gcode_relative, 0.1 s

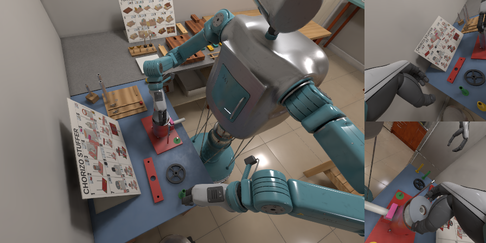R 411 -88 161, 0 0 -100, 21 98 0, 68, tips 15 6 124, 21 90 125, 4 89 125. L 449 330 301, 0 0 -100, -90 43 0, 35, tips 15 -22 124, 21 -72 125, 4 -72 125. Base. Camera 583 363 840, -31 -47 -83, -90 42 10

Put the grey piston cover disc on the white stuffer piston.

T1 G91 G1 X0.1 Y-0.2 Z-1.8 A0.0 B0.0 C0.0 S53.3
T2 G91 G1 X0.0 Y0.0 Z0.0 A0.0 B0.0 C0.0 S35.0
